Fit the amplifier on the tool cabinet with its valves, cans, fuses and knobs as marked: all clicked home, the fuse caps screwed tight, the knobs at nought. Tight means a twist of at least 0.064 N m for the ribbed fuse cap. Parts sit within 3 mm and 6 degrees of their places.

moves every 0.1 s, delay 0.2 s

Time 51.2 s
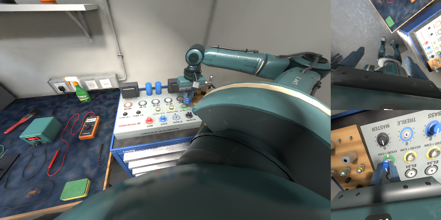C544 R527591355502600500403502478018e596537326 L416496257500600500565500576110e426470189 E451544

R479506474
R486506483499501500500
R493504492
R498501498
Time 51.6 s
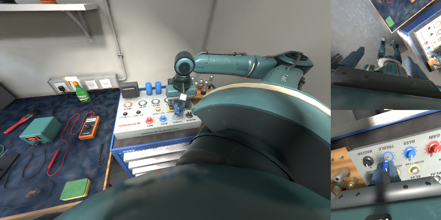C544 R516592341502600501402502480018e591538332 L416496257500600500565500576110e426470189 E451544

hold
hold
R500505501500506500500
R499510501500510500500
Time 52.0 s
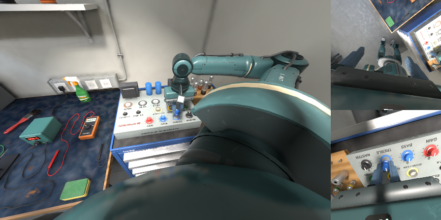C544 R515593340502600500402502480018e589538334 L416496257500600500565500576110e426470189 E451544

R500511500500507500500
R500509500
R500509500
R500509500
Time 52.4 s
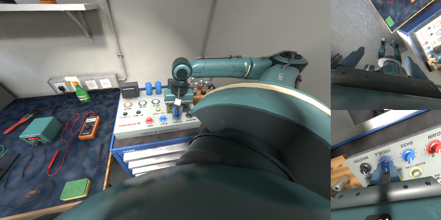C544 R515596340502600500401502490018e589538334 L416496257500600500565500576110e426470189 E451544

R500506500
R500502500
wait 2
R500504500500501500500
R500507500
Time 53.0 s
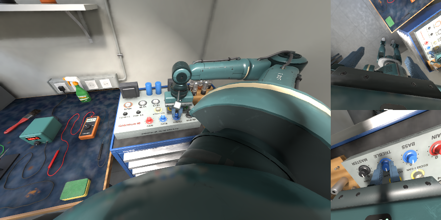C544 R515599340501600500401501490018e589538334 L416496257500600500565500576110e426470189 E451544

R500510500
R500512500
R500513500
R500514501
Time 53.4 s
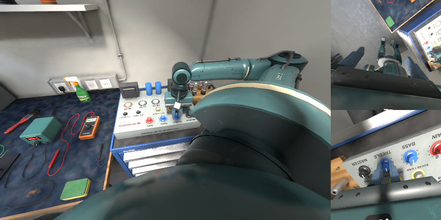C544 R515600340501600500400501491018e589538334 L416496257500600500565500576110e426470190 E451544

R500515500
R500514500
R500510500
R500505500
R500502500
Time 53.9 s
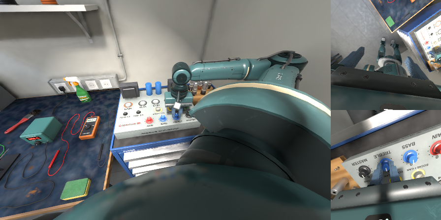C544 R515600341501600501400501491018e589538335 L416496257500600500565500576110e426470190 E451544

R500500500
R500499500
hold
hold
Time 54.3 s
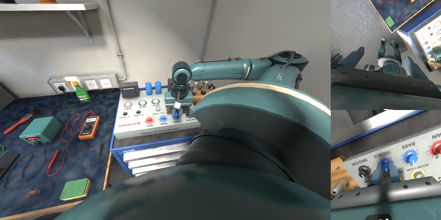C544 R515599340501600500400501491018e589538334 L416496257500600500565500576110e426470189 E451544

R500499500500500500519
R500500501
hold
R500499500
R500491499
